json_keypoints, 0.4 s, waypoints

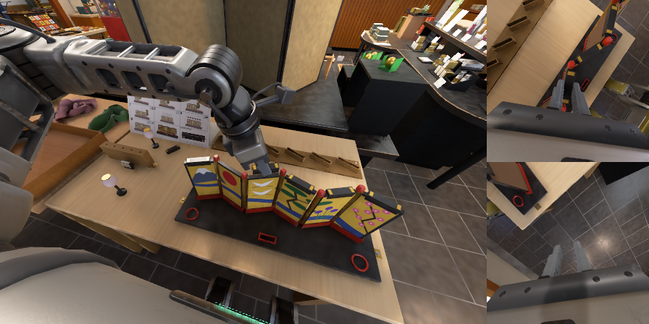R 390 -430 262, 0 0 -100, 91 -42 0, 24. L 356 41 228, 16 -37 -91, -93 -38 0, 16. Base. Head 16 48. Camera 116 22 505, 64 18 -74, 28 -96 0
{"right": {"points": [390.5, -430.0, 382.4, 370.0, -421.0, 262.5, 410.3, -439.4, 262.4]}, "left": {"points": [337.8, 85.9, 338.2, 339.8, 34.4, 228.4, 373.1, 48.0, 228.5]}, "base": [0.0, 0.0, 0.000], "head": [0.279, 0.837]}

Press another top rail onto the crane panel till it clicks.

{"right": {"points": [390.5, -430.2, 382.0, 369.6, -421.0, 262.1, 410.5, -439.7, 262.0]}, "left": {"points": [337.7, 85.9, 331.2, 347.2, 37.4, 221.4, 365.7, 45.0, 221.5]}}
